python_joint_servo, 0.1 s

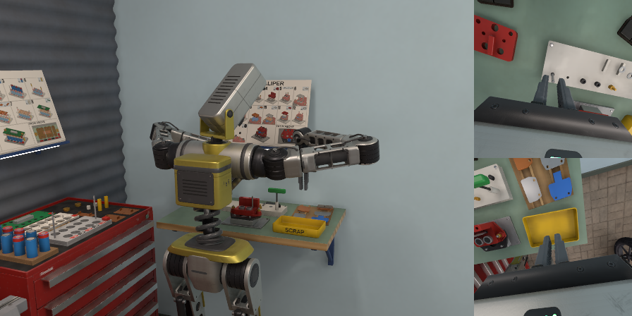R joints 113 70 -100 137 -83 89 -116, 322 -237 181, 14 1 -99, 4 -100 0, 9. L joints 102 40 -113 108 -93 71 -109, 446 159 83, 14 1 -99, 5 -100 0, 18. Torso joints 475. Base. Camera -1371 -723 651, 89 41 -20, 41 -91 -1
right.servo_j([1.970, 1.222, -1.745, 2.394, -1.454, 1.548, -2.021])
right.gripper.move(0.009)
left.servo_j([1.786, 0.701, -1.970, 1.891, -1.629, 1.231, -1.909])
left.gripper.move(0.018)
torso.move(0.475)
base.move(0.000, 0.000, 0.000)

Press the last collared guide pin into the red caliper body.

left.servo_j([1.769, 0.696, -1.976, 1.884, -1.646, 1.217, -1.905])
